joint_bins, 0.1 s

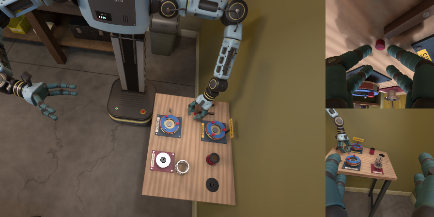R joints 75 59 -89 91 -3 49 151, 531 -101 307, 15 99 -7, 95 -12 29, 112, tips 19 -66 131, 19 66 131, -19 66 131, -19 -66 131. L joints 7 95 -51 99 120 -28 -149, 382 454 27, 32 -28 -90, 64 77 -1, 22, tips 19 19 131, 19 -19 131, -19 -19 131, -19 19 131. Torso joints 763. Base. Camera 803 239 906, -44 4 -90, -10 99 9

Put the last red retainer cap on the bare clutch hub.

128 128 128 128 128 128 128 255 128 128 128 128 128 128 128 128 128 128 128 128 128 128 128 128 128 128 128 49 128 128 128 128 128 128 128 128 128 128 128 128 128 128 128 128
